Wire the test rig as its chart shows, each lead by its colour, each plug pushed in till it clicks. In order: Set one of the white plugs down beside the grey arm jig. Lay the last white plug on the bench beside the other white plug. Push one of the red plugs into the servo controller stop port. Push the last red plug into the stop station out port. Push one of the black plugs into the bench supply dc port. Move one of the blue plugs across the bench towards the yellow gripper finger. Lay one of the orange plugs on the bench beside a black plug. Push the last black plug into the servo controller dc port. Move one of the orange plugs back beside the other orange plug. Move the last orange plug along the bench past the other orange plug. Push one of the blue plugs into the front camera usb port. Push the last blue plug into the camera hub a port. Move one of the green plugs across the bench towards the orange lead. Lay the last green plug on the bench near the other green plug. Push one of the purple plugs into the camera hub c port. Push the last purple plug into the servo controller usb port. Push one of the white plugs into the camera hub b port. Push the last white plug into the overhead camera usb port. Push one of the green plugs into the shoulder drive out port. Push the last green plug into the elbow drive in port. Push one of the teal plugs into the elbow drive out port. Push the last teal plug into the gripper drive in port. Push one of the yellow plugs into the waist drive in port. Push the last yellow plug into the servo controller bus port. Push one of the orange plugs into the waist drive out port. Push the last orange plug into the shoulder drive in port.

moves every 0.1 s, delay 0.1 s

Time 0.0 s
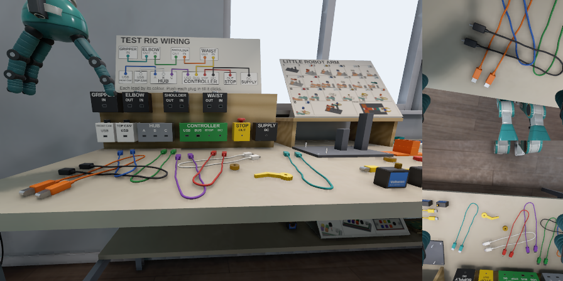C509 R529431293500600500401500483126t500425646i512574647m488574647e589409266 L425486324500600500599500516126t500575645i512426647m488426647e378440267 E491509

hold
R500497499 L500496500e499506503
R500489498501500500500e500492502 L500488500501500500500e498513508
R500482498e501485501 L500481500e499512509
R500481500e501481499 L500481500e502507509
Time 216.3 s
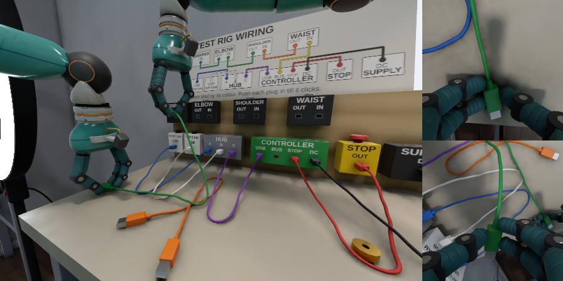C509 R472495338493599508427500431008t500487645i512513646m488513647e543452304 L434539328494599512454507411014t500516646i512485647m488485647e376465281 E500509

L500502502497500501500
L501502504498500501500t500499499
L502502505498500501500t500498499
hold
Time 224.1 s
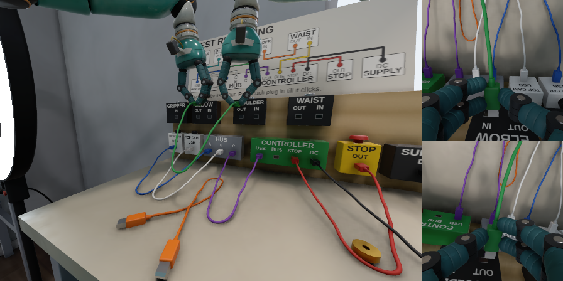C509 R512489344495599513402493519008t500487645i512513646m488513647e577450300 L485489357512599507413508549010t500513645i512486646m488487646e425452304 E500509

R503520500 L507521509501504500500
R501513500e504502499 L503513504
Re502498499 Le499499500
L500500500
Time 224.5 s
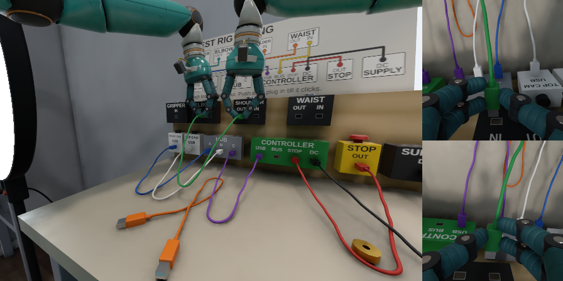C509 R514497344496599513403493524008t500487645i512513646m488513647e580453300 L488497361513599506418508556010t500513645i512486646m488487646e430456305 E500509

hold
hold
hold
hold
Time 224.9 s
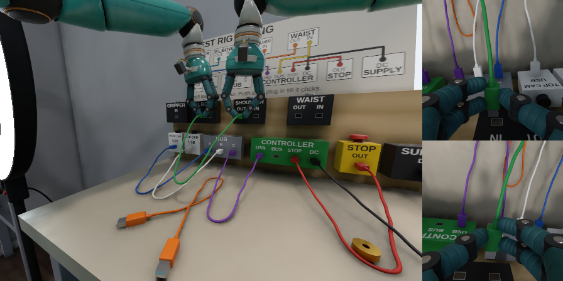C509 R514496344496599513403493524008t500487645i512513646m488513647e580452300 L489497361513599506418507556010t500513645i512486646m488487646e430455305 E500509

hold
hold
L500500500499500500500
L501500502499499500500
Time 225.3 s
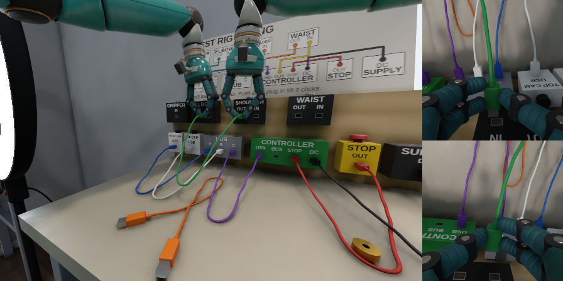C509 R514496344496599513403493524008t500487645i512513646m488513647e580452300 L489497361513599506418507556010t500513645i512486646m488487646e430455305 E500509

L502500503499498501500
L502500503499497501500
L501500502499497501500
L501500502
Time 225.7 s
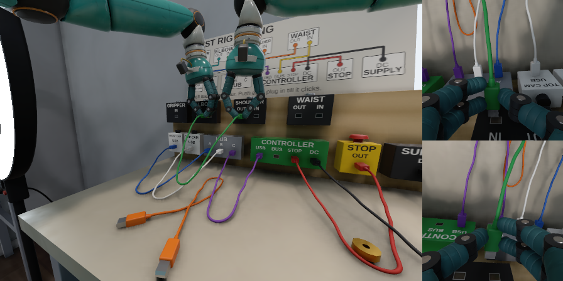C509 R514496344496599513403493524008t500487645i512513646m488513647e579452300 L489497362512599505416508554010t500513645i512486646m488487646e432455305 E500509

L502501503500498500500
L502501504
L502500505
L502499505
